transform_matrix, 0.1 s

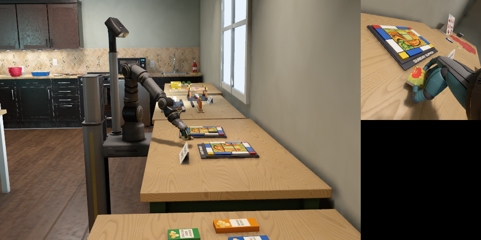R 360 -332 33, 33 11 -94, 32 -95 0, 27, tips 13 12 91, 13 68 91, 5 36 56. Base. Camera 259 -2117 476, 4 98 -19, 100 -4 -1
matrix: 0.889 0.319 0.329 0.360 0.298 -0.948 0.115 -0.332 0.348 -0.004 -0.937 0.033; gripper: 0.027; thumb: 0.013 0.012 0.091; index: 0.013 0.068 0.091; middle: 0.005 0.036 0.056
base: 0.000 0.000 0.000

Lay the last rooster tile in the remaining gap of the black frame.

matrix: 0.748 0.610 0.260 0.380 0.578 -0.792 0.197 -0.309 0.327 0.003 -0.945 0.047; gripper: 0.013; thumb: 0.013 0.017 0.090; index: 0.014 0.062 0.090; middle: 0.005 0.036 0.054
